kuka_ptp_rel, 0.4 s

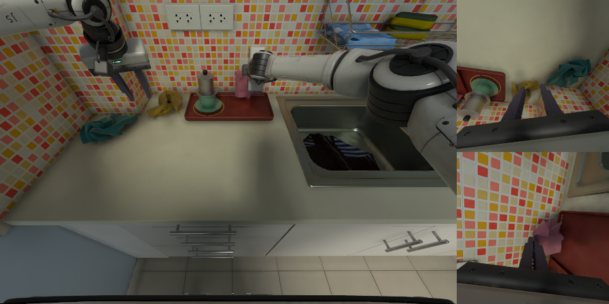R joints 98 4 -122 45 -127 34 -11, 840 -90 136, 90 0 -44, -44 0 -90, 3. L joints 113 40 -106 84 -95 80 -116, 623 280 159, 41 15 -90, -35 94 0, 40. Torso joints 361. Base. Head 0 49. Camera 148 0 427, 66 0 -75, 0 -100 0

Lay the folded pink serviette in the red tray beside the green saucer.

R: PTP_REL {A1 0.65, A2 2.80, A3 0.28, A4 7.26, A5 2.96, A6 3.40, A7 -1.00}
R: GRIP(3.4)
